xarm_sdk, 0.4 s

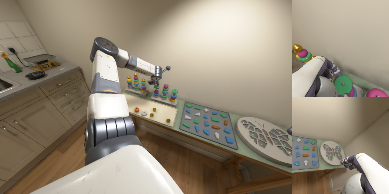R 477 31 424, 0 0 -100, 100 0 0, 96, tips 15 -12 123, 21 106 124, 4 106 125, -13 107 122, -28 104 102. L 491 656 149, 32 -1 -95, -1 -100 0, 27, tips 15 -18 124, 15 -75 125, 7 -45 63, -10 -43 56, -22 -42 51. Base. Head 63 40. Camera 89 76 608, 35 68 -64, 89 -46 0
right.set_servo_cartesian([477.1, 30.7, 423.6, -180.0, 0.0, 90.0])
right.set_gripper_position(850)
right.move_thumb(14.9, -12.0, 123.1)
right.move_index(21.1, 105.6, 124.2)
right.move_middle(3.9, 106.3, 125.3)
right.move_ring(-12.5, 106.7, 121.6)
right.move_little(-28.1, 104.4, 102.2)
left.set_servo_cartesian([491.0, 656.1, 148.9, 179.9, -18.8, -0.8])
left.set_gripper_position(235)
left.move_thumb(15.0, -17.9, 124.5)
left.move_index(15.5, -74.5, 125.3)
left.move_middle(6.6, -44.5, 62.9)
left.move_ring(-10.1, -42.6, 56.0)
left.move_little(-21.8, -41.5, 51.1)
base.move(0.0, 0.0, 0.0)
head.move(62.7, 39.8)

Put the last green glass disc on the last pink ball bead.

right.set_servo_cartesian([477.2, 30.8, 423.5, -180.0, 0.0, 90.0])
left.set_servo_cartesian([491.2, 655.8, 120.5, 179.9, -18.9, -0.8])
left.set_gripper_position(103)
left.move_thumb(15.9, -26.6, 123.4)
left.move_index(16.2, -66.0, 124.1)
left.move_middle(6.6, -44.5, 62.8)
left.move_ring(-10.5, -42.2, 56.4)
left.move_little(-21.1, -40.7, 51.8)
base.move(-0.1, -0.2, 0.0)
head.move(62.6, 39.7)
